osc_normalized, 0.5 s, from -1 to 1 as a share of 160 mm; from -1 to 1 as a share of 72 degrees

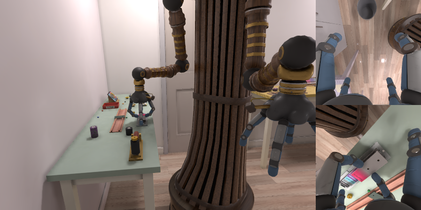R 315 -338 37, 0 0 -100, 73 -69 0, 39, tips 0 -32 162, 137 0 165, 0 27 163, -136 0 165. L 492 466 147, 0 0 -100, 0 -100 0, 195, tips 0 110 179, 110 0 179, 0 -110 179, -110 0 179. Base. Camera 1095 537 445, -70 -65 -27, -67 74 -4

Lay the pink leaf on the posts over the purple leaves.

[0.010, -0.007, -0.020, 0.000, 0.000, 0.000, 0.64, 0.000, 0.000, 0.000, 0.000, 0.000, 0.000, 0.000, 0.000, 0.000, 0.000, 0.000, 0.000, 0.000, 0.000, 0.000, 0.000, 0.000, 0.000, -1.00, 0.000, 0.000, 0.000, 0.000, 0.000, 0.000, 0.000, 0.000, 0.000, 0.000, 0.000, 0.000, 0.000, 0.000, 0.000]
